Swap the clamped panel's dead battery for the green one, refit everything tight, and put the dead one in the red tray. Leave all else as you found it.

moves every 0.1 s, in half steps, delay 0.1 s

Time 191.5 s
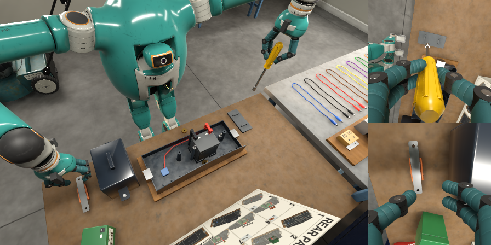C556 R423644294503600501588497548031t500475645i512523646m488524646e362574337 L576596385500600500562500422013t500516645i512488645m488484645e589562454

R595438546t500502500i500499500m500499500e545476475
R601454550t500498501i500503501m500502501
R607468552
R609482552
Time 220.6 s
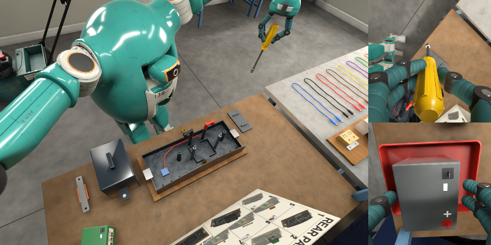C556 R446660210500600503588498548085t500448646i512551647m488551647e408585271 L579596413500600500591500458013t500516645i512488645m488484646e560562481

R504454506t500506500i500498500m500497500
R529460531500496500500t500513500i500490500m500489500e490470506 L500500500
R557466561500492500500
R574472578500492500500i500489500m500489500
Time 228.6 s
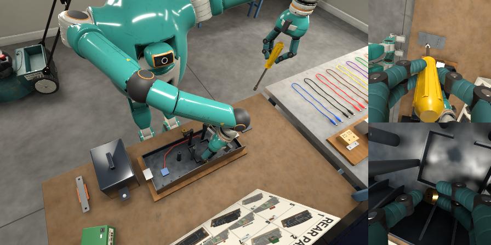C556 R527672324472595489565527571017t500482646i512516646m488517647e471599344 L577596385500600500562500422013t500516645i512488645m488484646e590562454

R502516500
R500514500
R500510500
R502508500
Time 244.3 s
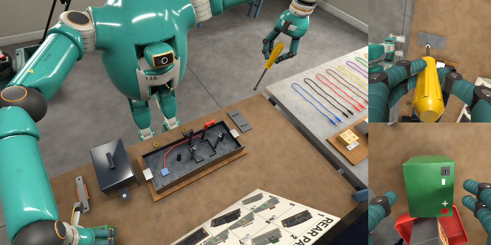C556 R441659250501600500599499515086t500448646i512551647m488551647e407594317 L577596385500600500562500422013t500516645i512488645m488484646e590562454

R500534500t500504500i500496500m500496500
R500522500t500512500i500488500m500488500
R500508498500502500500i500488500
Ri500488500m500488500
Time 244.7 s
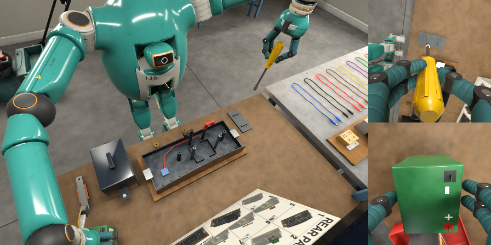C556 R441665250501600500599499515073t500455646i512545647m488545647e408597317 L577596385500600500562500422013t500516645i512488645m488484646e590561454

Rt500493500i500495500m500495500
Rt500502499i500495499m500495499
Rt500521496i500483497m500483497
Rt500539490i500470493m500470493
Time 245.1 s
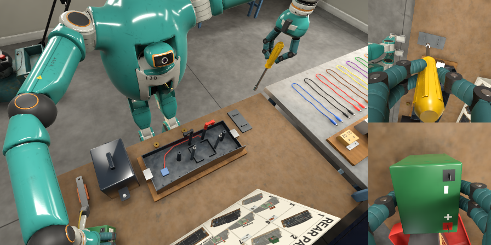C556 R441665250501600500599499514067t500455646i512539647m488539647e409597317 L577596385500600500562500422013t500516645i512488645m488484646e590561454

Rt500540488i500467491m500467491
Rt500543485i500462489m500462489
hold
Rt500542486m500463489
Rt500541487i500464490m500464490
R498496500t500540487i500465490m500465490
R498488500t500539488
R498476500
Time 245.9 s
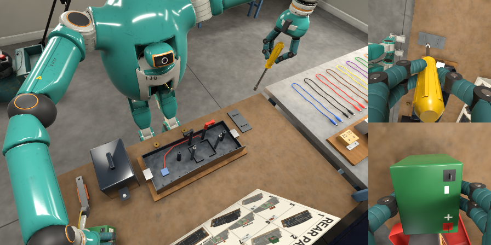C556 R441665250501600500599499514063t500458645i512538646m488538646e408597317 L577596385500600500562500422013t500516645i512488645m488484646e590562454

R500452500i500465491m500466491
R504428500
R504408502i500466491
R502414504
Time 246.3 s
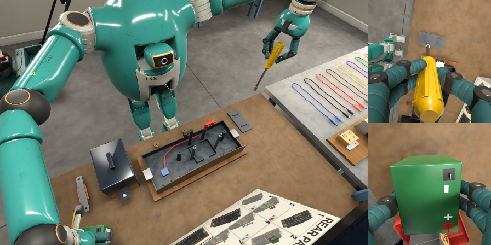C556 R440654250501600500599499514063t500458645i512538647m488538647e407591317 L577596385500600500562500422013t500516645i512488645m488484646e590561455

R500444502
hold
R500494502
hold
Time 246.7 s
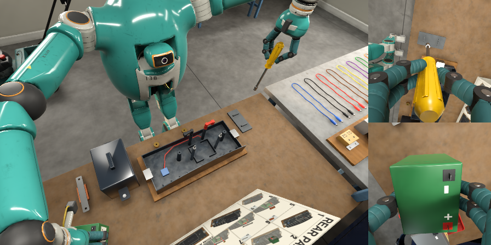C556 R440648250501600500599499514063t500458645i512538647m488538647e407588317 L577596385500600500562500422013t500516645i512488645m488484646e590562454

hold
hold
hold
R500490504
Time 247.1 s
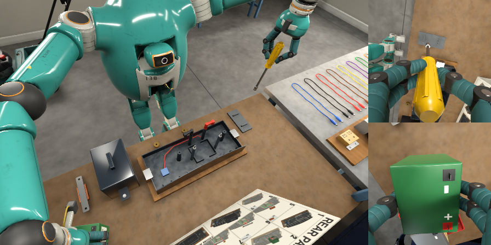C556 R441648250501600500599499514063t500458645i512538647m488538647e407588317 L577596385500600500562500422013t500516645i512488645m488484646e590561455

hold
hold
hold
R531476531500480500500e484480502
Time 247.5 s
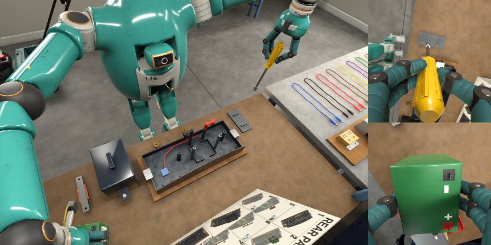C556 R441648250501600500599499514063t500458645i512538647m488538647e406588318 L577596385500600500562500422013t500516645i512488645m488484646e590561454

R561462563500460500500e472468505
R580450580500452500500e480464506
R578450582500450500500e494470504
R580452582502448500500e506472504
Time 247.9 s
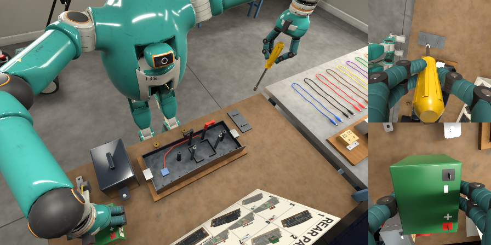C556 R453641263501600500591499541063t500458645i512538647m488538647e402583318 L577596385500600500562500422013t500516645i512488645m488484646e590561454

R580454580502448500500e516474502
R582454580500448500500e524478501
R582454582500448500500e532478501
R580454582502450500500e540478503
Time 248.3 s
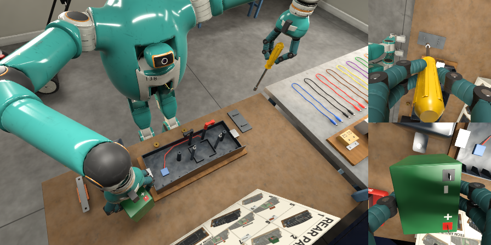C556 R473632282501600500564500577063t500458645i512538647m488538647e407577319 L577596385500600500562500422013t500516645i512488645m488484646e590562454

R580458582502450500500e546482503
R582458580500448498500e552480505
R582460582500448500500e558482509
R580460584502450500500e564482511
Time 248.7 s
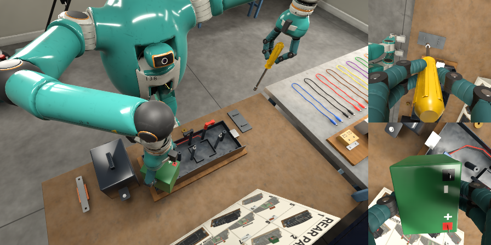C556 R491625300500600501530499595063t500458645i512538647m488538647e418574320 L577596385500600500562500422013t500516645i512488645m488484646e590562454

R582462582502450500500e568482515
R582470582500450500500e574486518
R582472582500450500500e574488522
R582476584500448500500e579490528
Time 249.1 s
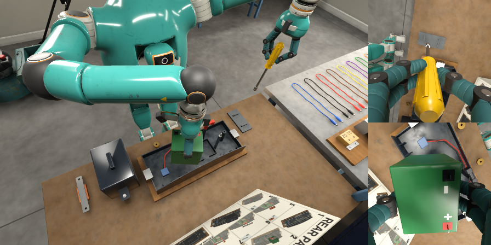C556 R509620318500600501491499600063t500458645i512538647m488538647e435571323 L577596385500600500562500422013t500516645i512488645m488484646e590562454

R580490582500450500500e579496532
R572510573500452498500e569506531
R557528559500456498500e554516523
R531522531500474500500e530514511 Lt500480491i500512495m500520491
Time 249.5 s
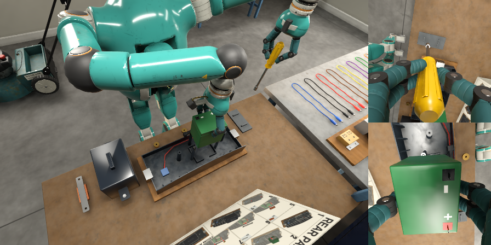C556 R524624334499600501456498590063t500458645i512538647m488538647e450573330 L577596385500600500562500422013t500516645i512488645m488484646e590562454

Re508502504
R496488498
hold
R498494502
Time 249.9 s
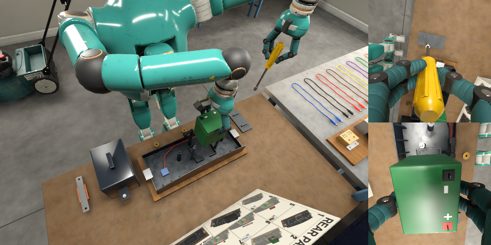C556 R525625335499600501453498588063t500458645i512538647m488538647e451574330 L577596385500600500562500422013t500516645i512488645m488484646e590562454

R496508500
R492526500500500498500
R492548500e488526488
R496558500e494530492
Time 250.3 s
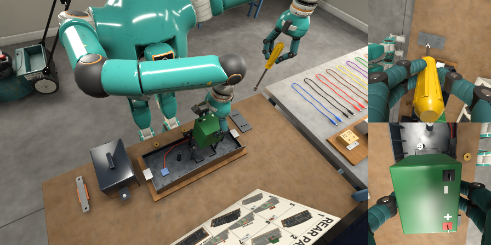C556 R524633335500600501453499588063t500458645i512538647m488538647e450578328 L577596385500600500562500422013t500516645i512488645m488484646e590562454

R498564502e498534494
R500564502e500534496
R500562502e500534496
R500552500e500528498
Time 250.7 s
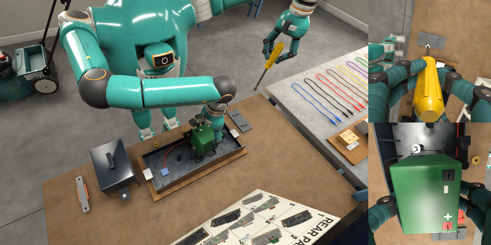C556 R524649335500600502453498588063t500458645i512538647m488538647e450587327 L577596385500600500562500422013t500516645i512488645m488484646e590562454

R498534500e500518498
R498514502e498508500
R500508502e500504500
R500506502e500504500
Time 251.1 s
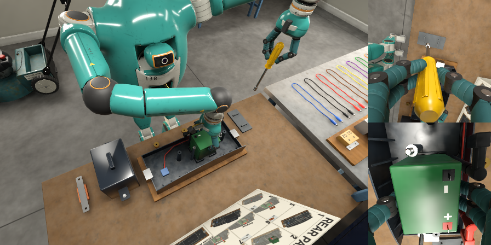C556 R524656335500600501453499588063t500458645i512538647m488538647e450591327 L577596385500600500562500422013t500516645i512488645m488484646e590562454

R498502500e500502500
Re498496500
hold
hold
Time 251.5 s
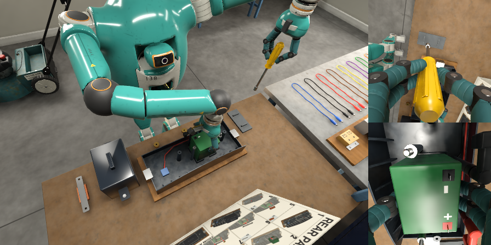C556 R524658335500600501453499588063t500458645i512538647m488538647e450592327 L577596385500600500562500422013t500516645i512488645m488484646e590562454

hold
hold
hold
R500488500
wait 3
R498494502
R498500502
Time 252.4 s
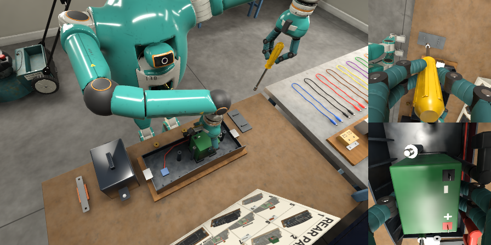C556 R524658335500600501453499588063t500458645i512538647m488538647e450592327 L577596385500600500562500422013t500516645i512488645m488484646e590562454

R500502500
R500510500t500530493i500475494m500475494
R500506500t500510499i500491499m500491499
Rt500499500i500501500m500501500
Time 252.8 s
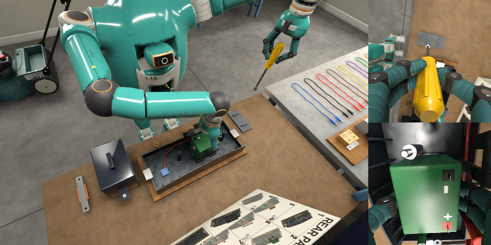C556 R524660335500600501453499588063t500458645i512538647m488538647e450593327 L577596385500600500562500422013t500516645i512488645m488484646e590561454

Rt500498500i500502500m500502500
Rt500498500i500503500m500503500
Rt500497500i500504500m500504500
Rt500490500i500512500m500512500
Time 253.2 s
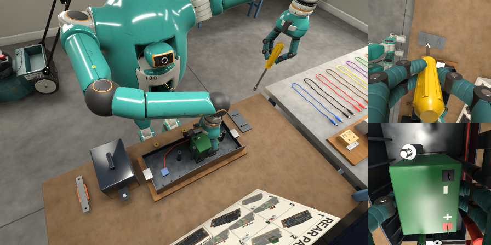C556 R524660335500600502453499588068t500454645i512540647m488540647e450593327 L577597385500600500562500422013t500516645i512488645m488484646e590562454

Ri500510500m500510500
Rt500496500
hold
R500494500
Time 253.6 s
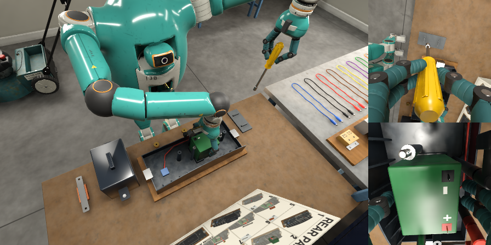C556 R524660335500600501453499588087t500446645i512550647m488550647e450593327 L577597385500600500562500422013t500516645i512488645m488484646e590562454

R500476500e498480498
R500456500e498468500
R500446500
R502444504t500508501i500497500m500496500
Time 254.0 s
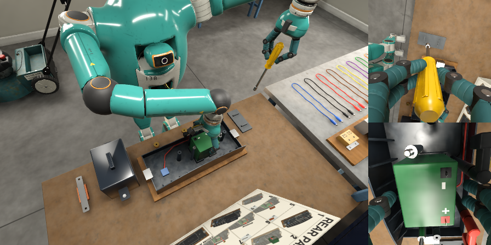C556 R524654335500600501453499588086t500447645i512551647m488551647e450588327 L577596385500600500562500422013t500516645i512488645m488484646e590561454

R509442528502502502500t500516501i500489500m500488500
R515442554504504504500t500514500i500489500
R522466574506504504500t500508500i500489500m500488500
R522496576506504504500i500488500m500488500
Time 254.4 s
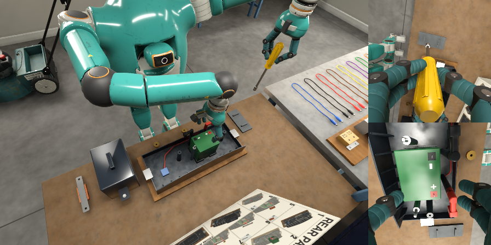C556 R526642343498600503455496589063t500461646i512542647m488541647e454583330 L577596385500600500562500422013t500516645i512488645m488484646e590562454

R513506548t500506500i500488500m500488500
R504502516t500512500i500488500m500488500
Rt500512500i500494500m500495500
Rt500506500i500494500m500495500
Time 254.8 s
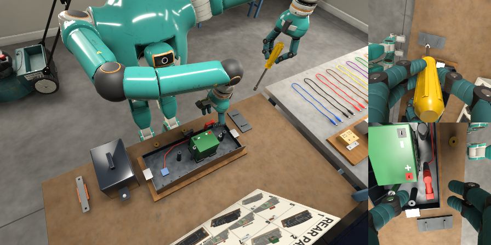C556 R529643351497600505456494590042t500469646i512529647m488528647e457584332 L577596385500600500562500422013t500516645i512488645m488484646e590562454

Rt500502499i500498499m500498499
R500512500500496500500t500507498i500493499m500493499
R500534500500486500500t500504500i500496500m500496500e502512500
R500540500500484500500t500507498i500495499m500496499
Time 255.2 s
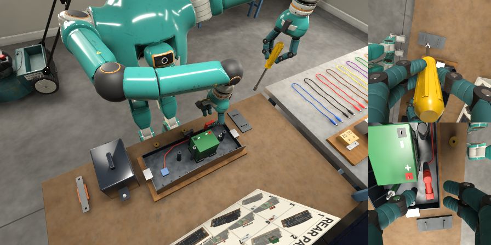C556 R529645352497600506454494588031t500476645i512524646m488523646e458585332 L577596385500600500562500422013t500516645i512488645m488484646e590562454

R502528500t500514496i500489497m500490497
R502514502t500504500i500495500m500496500
R500506502t500501502
Rt500499503i500499502m500499502
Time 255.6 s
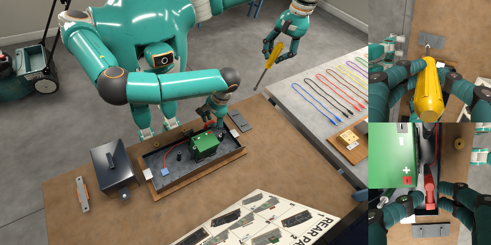C556 R529650352497600505449494586014t500485643i512516645m488517645e458587332 L577596385500600500562500422013t500516645i512488645m488484646e590562454

Rt500502501i500497501m500497501
Rt500504500i500496500
Rt500505500i500495500m500495500
Ri500495500m500495500
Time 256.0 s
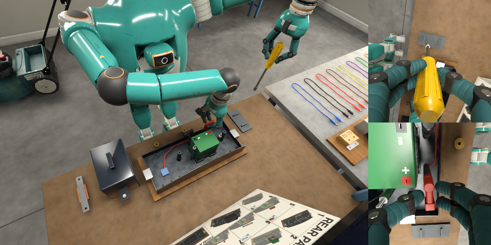C556 R529651352497600505449494586011t500486645i512514647m488515647e458587332 L577596385500600500562500422013t500516645i512488645m488484646e590562454

Rt500504498i500496498m500496498
Rt500512494i500491496m500491496
Rt500519490i500486493m500486493
R500496500
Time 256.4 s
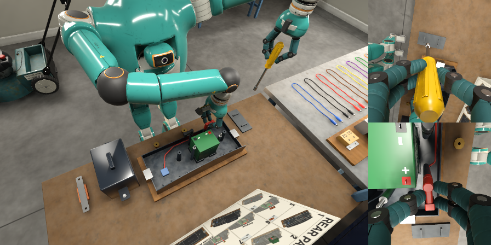C556 R529651352497600505449494586007t500488645i512512646m488512646e458587332 L577596385500600500562500422013t500516645i512488645m488484646e590562454

R500492500t500519491i500485494m500485494
R500488500
R500488500
R500488500t500518491
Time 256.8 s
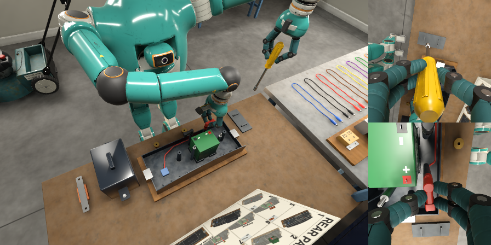C556 R529649352497600505449494586006t500489644i512511646m488512646e458586332 L577596385500600500562500422013t500516645i512488645m488484646e590562454

R500490500
R500492496500522500500
R502496492500558500500
R502498490500578500500e490492494
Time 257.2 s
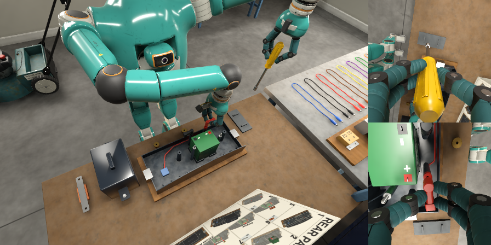C556 R529647351497600505455494589006t500489644i512511646m488512646e458586332 L577596385500600500562500422013t500516645i512488645m488484646e590562454

R500500490500584500500e488488492
R498500490500586500500e486490492
R496500490500586498500e486494492
R496498490500584500500e484492492
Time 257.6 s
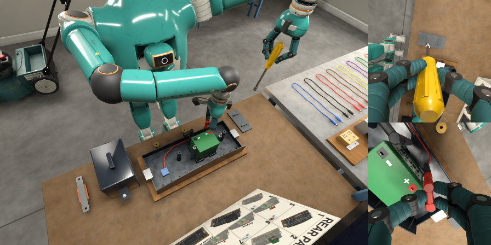C556 R529647349501600506523494597006t500489644i512511646m488512646e454583330 L577596385500600500562500422013t500516645i512488645m488484646e590562454

R494502492502584500500e488490494
R492502494500584500500
R492496494500586500500
R494500496500562500500
